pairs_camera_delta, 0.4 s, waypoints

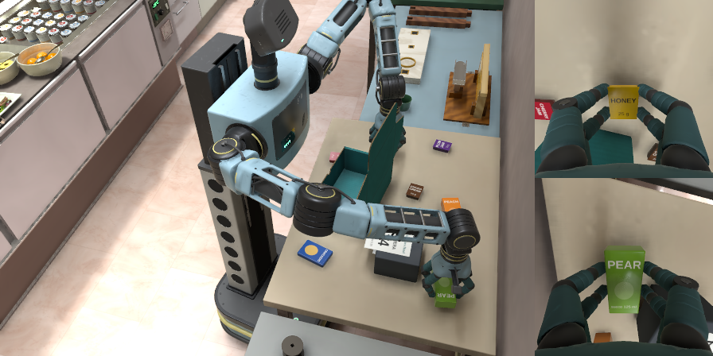R 427 263 1227, 10 70 71, -99 -2 15, 42, tips 19 -28 131, 19 30 131, -19 29 131, -19 -29 131. L 381 -105 1629, 9 71 69, 98 6 -19, 33, tips 19 24 131, 19 -25 131, -19 -25 131, -19 25 131. Base. Camera 1937, -10 -71 -70

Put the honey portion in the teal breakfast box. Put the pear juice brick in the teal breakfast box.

R: position x=-86 y=-44 z=-43 rotation rx=+2.9 ry=+9.5 rz=+9.6 grip=-15 thumb thumb_x=+0 thumb_y=+4 thumb_z=-1 index index_x=+0 index_y=-6 index_z=-1 middle middle_x=+0 middle_y=-6 middle_z=-1 ring ring_x=+0 ring_y=+5 ring_z=-1 | L: position x=+18 y=-76 z=-25 rotation rx=+0.4 ry=+14.5 rz=+15.2 grip=-15 thumb thumb_x=+0 thumb_y=-4 thumb_z=-1 index index_x=+0 index_y=+7 index_z=-2 middle middle_x=+0 middle_y=+5 middle_z=-1 ring ring_x=+0 ring_y=-5 ring_z=-1 | base forward=+0 left=+0 turn_left=+0.0
